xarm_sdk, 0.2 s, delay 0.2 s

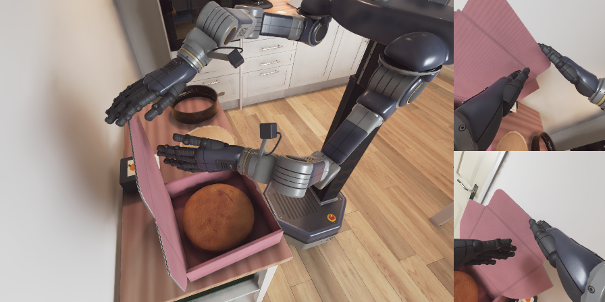R 684 187 383, 34 16 -93, 84 39 37, 30, tips 55 104 74, 27 143 96, 4 153 102, -18 145 98, -40 123 85. L 609 191 344, 14 -99 -5, -99 -15 8, 28, tips 56 -104 74, 27 -144 97, 5 -150 106, -18 -144 98, -40 -123 85. Base. Camera 641 588 694, -16 -66 -74, -96 28 -4
right.set_servo_cartesian([683.6, 186.9, 382.9, 158.2, -0.1, 115.1])
right.set_gripper_position(261)
right.move_thumb(55.5, 103.7, 74.4)
right.move_index(27.2, 143.1, 96.4)
right.move_middle(4.0, 153.3, 102.0)
right.move_ring(-17.5, 144.9, 97.6)
right.move_little(-40.0, 122.8, 85.2)
left.set_servo_cartesian([608.7, 191.3, 344.5, 121.2, -84.8, -22.9])
left.set_gripper_position(246)
left.move_thumb(55.7, -103.9, 74.4)
left.move_index(26.9, -143.6, 97.0)
left.move_middle(4.6, -149.9, 106.5)
left.move_ring(-17.6, -144.4, 97.8)
left.move_little(-39.7, -122.7, 85.0)
base.move(0.0, 0.0, 0.0)

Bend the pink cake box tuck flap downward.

right.set_servo_cartesian([642.3, 182.1, 376.1, 158.7, -0.1, 115.1])
right.set_gripper_position(258)
right.move_index(27.1, 142.5, 97.1)
right.move_middle(3.7, 152.9, 101.6)
right.move_ring(-17.6, 144.9, 97.5)
right.move_little(-39.6, 122.0, 86.0)
left.set_servo_cartesian([608.7, 191.8, 344.9, 121.3, -84.9, -23.0])
left.set_gripper_position(247)
left.move_thumb(55.9, -104.3, 74.6)
left.move_index(26.8, -143.5, 97.1)
left.move_middle(4.6, -153.2, 102.2)
left.move_ring(-17.4, -144.9, 97.5)
left.move_little(-39.7, -122.6, 85.1)
